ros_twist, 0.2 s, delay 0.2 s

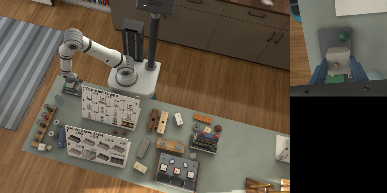R 183 -372 861, 0 7 -100, 100 -1 0, 43. Base. Camera 824 285 2474, -39 -7 -92, -24 97 3

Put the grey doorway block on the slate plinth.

twist: {linear: {x: -0.007, y: -0.004, z: -0.057}, angular: {x: 0.00, y: 0.00, z: 0.00}}
gripper: {position: 0.033}
cmd_vel: {linear: {x: 0.000, y: 0.000}, angular: {z: 0.00}}
